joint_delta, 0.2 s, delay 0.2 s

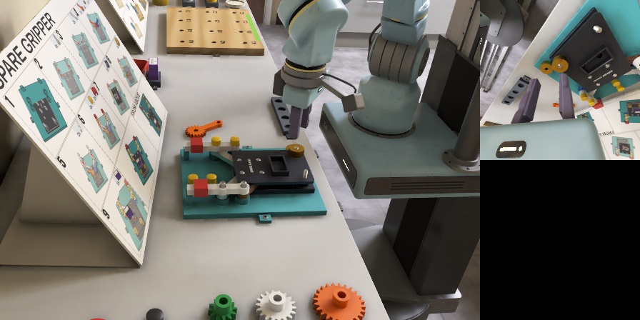R joints -52 21 -6 107 -13 61 62, 376 334 929, 0 0 -100, 57 82 0, 32. Torso joints 416. Camera 583 1030 1337, -14 -82 -55, -99 12 7

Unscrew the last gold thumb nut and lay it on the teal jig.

R426513391493553507916500
